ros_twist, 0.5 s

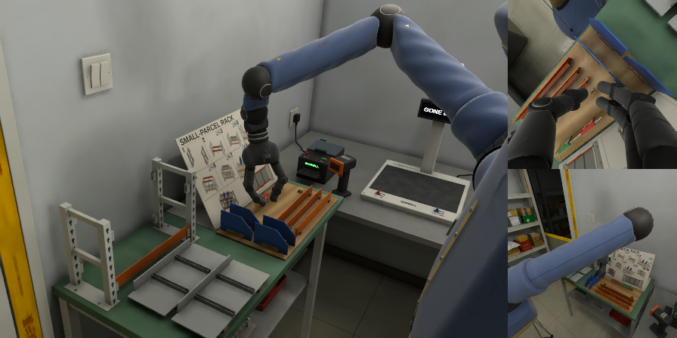R 675 -271 103, -25 1 -97, 73 66 -18, 14, tips 0 -19 177, 15 17 178, -15 17 178. Base. Camera 150 787 769, 43 -79 -44, -86 -50 6

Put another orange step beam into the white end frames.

twist: {linear: {x: -0.028, y: -0.197, z: -0.031}, angular: {x: -0.32, y: 0.15, z: -1.07}}
gripper: {position: 0.014}
thumb: {thumb_x: 0.000, thumb_y: 0.000, thumb_z: 0.000}
index: {index_x: 0.000, index_y: 0.000, index_z: 0.000}
middle: {middle_x: 0.000, middle_y: 0.000, middle_z: 0.000}
cmd_vel: {linear: {x: 0.000, y: 0.000}, angular: {z: 0.000}}
